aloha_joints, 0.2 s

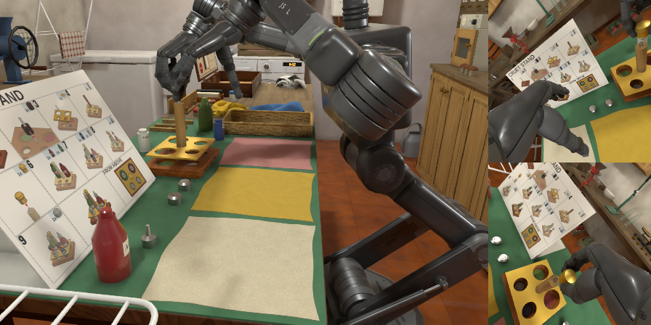R joints 112 17 -81 97 72 -77 60, 513 65 210, 1 6 -100, 91 42 3, 15, tips 14 29 124, 25 59 126, 6 59 125, -10 43 56, -22 42 51. L joints 99 72 -53 127 83 -98 51, 415 296 237, 0 0 -100, -100 0 0, 96, tips 15 12 123, 21 -106 124, 4 -106 125, -13 -107 122, -28 -104 102. Torso joints 192. Base. Camera 364 1066 385, -2 -93 -36, -100 3 0
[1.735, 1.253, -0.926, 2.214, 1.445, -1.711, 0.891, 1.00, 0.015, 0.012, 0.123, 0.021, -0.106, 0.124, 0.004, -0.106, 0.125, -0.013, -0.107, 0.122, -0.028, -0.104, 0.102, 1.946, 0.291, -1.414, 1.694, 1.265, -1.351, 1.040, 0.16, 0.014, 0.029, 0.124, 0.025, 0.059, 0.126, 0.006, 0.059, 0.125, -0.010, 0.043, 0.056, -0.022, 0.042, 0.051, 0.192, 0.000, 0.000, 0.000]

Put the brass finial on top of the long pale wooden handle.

[1.735, 1.253, -0.926, 2.214, 1.444, -1.712, 0.892, 1.00, 0.015, 0.012, 0.123, 0.021, -0.106, 0.124, 0.004, -0.106, 0.125, -0.013, -0.107, 0.122, -0.028, -0.104, 0.102, 1.937, 0.273, -1.417, 1.692, 1.253, -1.346, 1.054, 0.01, 0.018, 0.057, 0.113, 0.021, 0.041, 0.118, 0.005, 0.049, 0.120, -0.011, 0.042, 0.056, -0.021, 0.041, 0.051, 0.192, 0.000, 0.000, 0.000]
